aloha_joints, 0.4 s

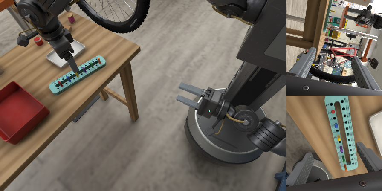R joints -36 136 -11 70 -43 51 -54, 465 -690 123, 1 -1 -100, -36 -93 0, 84. L joints 42 -3 -72 101 -18 -15 -44, 360 -292 67, 3 -100 -1, 0 -1 100, 70. Torso joints 573. Camera 700 -224 612, -42 -28 -86, -50 87 -4
[0.741, -0.052, -1.250, 1.769, -0.320, -0.268, -0.765, 0.63, -0.636, 2.381, -0.198, 1.216, -0.758, 0.897, -0.943, 0.77, 0.573]

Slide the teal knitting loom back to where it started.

[0.741, -0.052, -1.250, 1.771, -0.320, -0.271, -0.764, 0.63, -0.588, 2.381, -0.196, 1.278, -0.789, 0.870, -0.939, 0.77, 0.573]
